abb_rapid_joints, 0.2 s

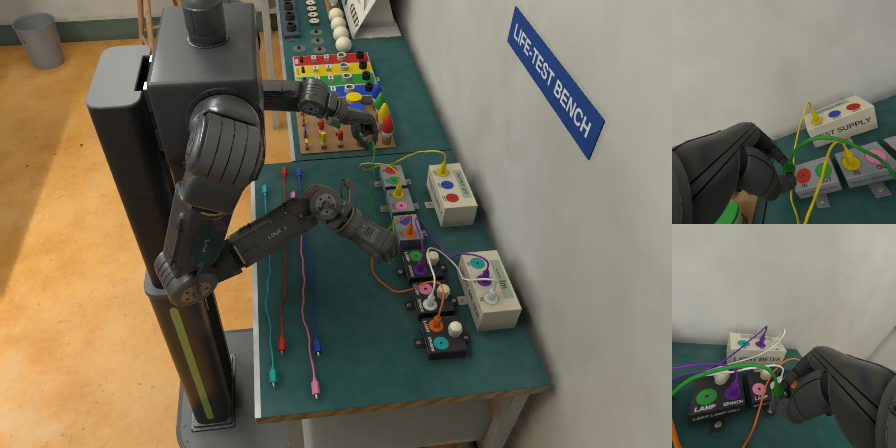R joints -26 0 -28 128 -47 -66 73, 366 -101 140, 36 17 -92, 74 -66 17, 3, tips 13 29 104, 13 51 105, 6 38 53, -9 36 47, -18 35 43. L joints -31 32 2 130 6 -48 48, 383 279 141, 27 -19 -94, -93 -31 -21, 2, tips 11 -30 104, 13 -52 106, 5 -38 53, -9 -36 47, -18 -35 42. Torso joints 864. Base. Camera 157 -894 1050, 8 70 -71, 99 -12 0
T_ROB_R: MoveAbsJ [-25.8,-0.5,-28.4,127.5,-47.3,-66.5,72.8], vmax, fine, tool0;
T_ROB_R: g_MoveTo 2.6;
T_ROB_R: Set_thumb [12.8,29.1,104.5];
T_ROB_R: Set_index [13.2,51.1,105.0];
T_ROB_R: Set_middle [5.9,37.5,52.8];
T_ROB_R: Set_ring [-8.5,35.6,47.2];
T_ROB_R: Set_little [-18.2,34.9,42.7];
T_ROB_L: MoveAbsJ [-31.2,31.6,2.1,130.1,5.9,-47.9,48.2], vmax, fine, tool0;
T_ROB_L: g_MoveTo 2.1;
T_ROB_L: Set_thumb [10.9,-30.2,103.7];
T_ROB_L: Set_index [12.8,-52.1,105.6];
T_ROB_L: Set_middle [5.3,-37.7,52.5];
T_ROB_L: Set_ring [-8.8,-36.0,46.6];
T_ROB_L: Set_little [-18.4,-35.5,42.4];
Set_torso [863.8];
Set_base [0.0,0.0,0.0];

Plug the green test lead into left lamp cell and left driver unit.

T_ROB_R: MoveAbsJ [-22.5,-4.0,-30.5,123.5,-50.7,-67.6,84.8], vmax, fine, tool0;
T_ROB_R: g_MoveTo 0.1;
T_ROB_R: Set_thumb [13.7,41.0,100.5];
T_ROB_R: Set_index [14.9,39.6,101.4];
T_ROB_R: Set_middle [5.8,37.0,53.5];
T_ROB_R: Set_ring [-8.9,35.0,47.0];
T_ROB_R: Set_little [-17.7,34.2,43.5];
T_ROB_L: MoveAbsJ [-26.6,30.7,2.1,126.1,12.7,-46.1,51.2], vmax, fine, tool0;
T_ROB_L: g_MoveTo 0.0;
T_ROB_L: Set_thumb [11.5,-40.9,99.9];
T_ROB_L: Set_index [15.1,-40.4,101.4];
T_ROB_L: Set_middle [5.3,-37.8,52.6];
T_ROB_L: Set_ring [-8.5,-35.8,46.7];
T_ROB_L: Set_little [-17.8,-34.7,43.1];
Set_base [-0.1,0.1,0.0];
